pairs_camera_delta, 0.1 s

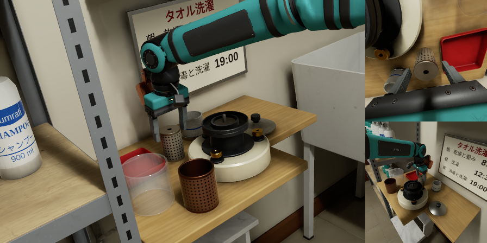R -35 25 1044, 6 85 52, -80 36 -49, 78. Camera 518, -16 -90 -40

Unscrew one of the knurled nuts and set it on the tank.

position x=+3 y=-34 z=-13 rotation rx=-0.6 ry=+4.2 rz=+0.8
